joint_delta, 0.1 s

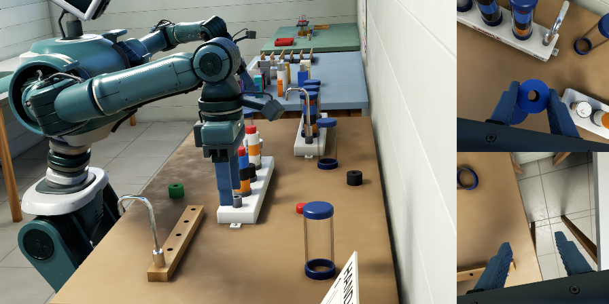R joints 103 61 -88 56 -92 104 -6, 503 -538 237, 2 0 -100, 1 -100 0, 58. L joints 133 84 -120 133 -104 82 61, 406 350 215, 48 12 -87, 22 -98 -1, 37. Torso joints 417. Base. Camera 694 -1429 588, -20 93 -30, 98 18 -8

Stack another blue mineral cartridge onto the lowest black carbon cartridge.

R500500500499500500500500 L470407520531511480600494
